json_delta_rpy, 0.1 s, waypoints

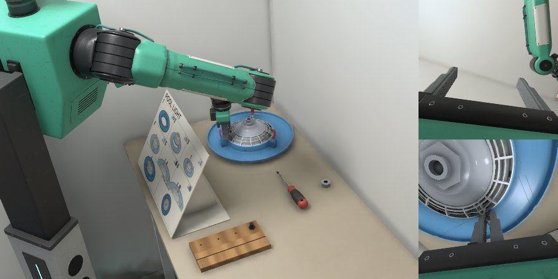R 556 -250 48, 0 -1 -100, -88 -48 1, 8. L 412 -59 407, 57 -78 27, 14 -23 -96, 110. Base. Camera -864 -1083 1202, 69 44 -58, 47 -88 -10

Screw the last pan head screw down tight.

{"right": {"position": {"x": -0.8, "y": -0.5, "z": -0.1}, "rotation": {"roll": 0.0, "pitch": -0.2, "yaw": -6.8}}, "left": {"position": {"x": 0.0, "y": 0.2, "z": 0.2}, "rotation": {"roll": 0.1, "pitch": -0.1, "yaw": -0.2}}, "base": {"forward": -0.1, "left": -0.1, "turn_left": 0.0}}
